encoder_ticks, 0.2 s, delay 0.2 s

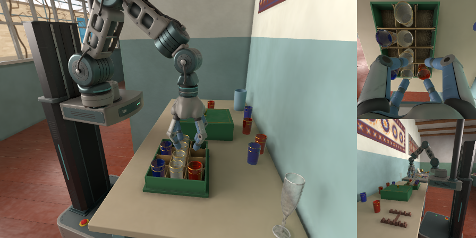R joints 55 -56 25 114 1 42 33, 513 -132 153, -1 -1 -100, 85 -53 0, 62, tips 0 -40 158, 40 0 157, 0 40 157, -41 0 157. Torso joints 565. Base. Camera 708 -690 481, -35 85 -39, 93 37 -2
2674,1407,2329,3343,2056,2524,2418,62,0,-40,158,40,0,157,0,40,157,-41,0,157,565,0,0,2048

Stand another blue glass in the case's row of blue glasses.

2563,1446,2453,3143,2056,2598,2489,62,0,-40,158,41,0,157,0,41,157,-41,0,157,565,0,0,2048
